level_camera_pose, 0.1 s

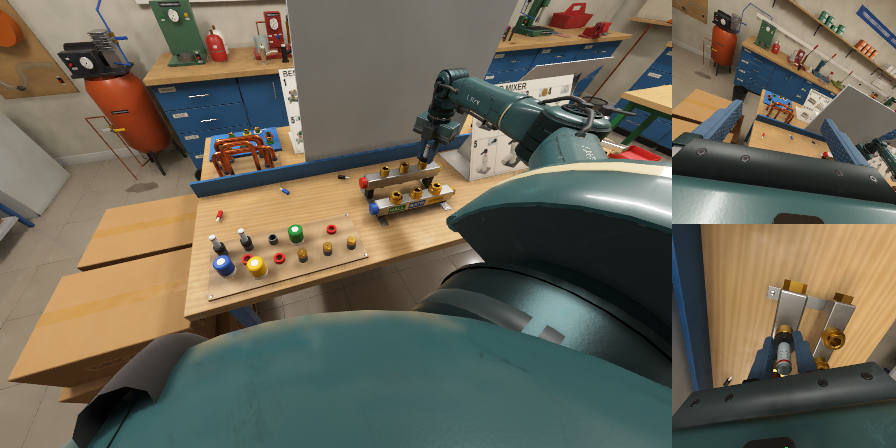R 284 404 623, 0 100 1, 69 1 -72, 26. L -375 8 119, -16 23 96, 94 -25 22, 110. Base. Head -35 50. Camera 518, 0 76 65, 100 0 0
R571601406500600501569501428026 L406502280484523596594475522110 B500500500 E500500

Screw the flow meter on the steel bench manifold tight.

R570601405498600501536501407018 L406502279484523596594475522110 E501500
